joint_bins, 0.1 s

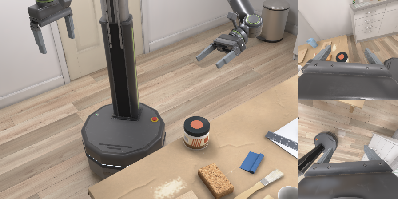R joints 66 -16 47 1 -110 144, 633 48 417, 0 0 -100, 90 -44 0, 100. L joints -5 51 61 133 -67 58, 446 498 268, 64 -68 -36, -77 -58 -27, 110. Torso joints 932. Camera 1444 498 860, -78 -17 -61, -18 98 -5

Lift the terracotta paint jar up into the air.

129 129 126 129 129 141 232 128 126 127 134 135 134 255 128
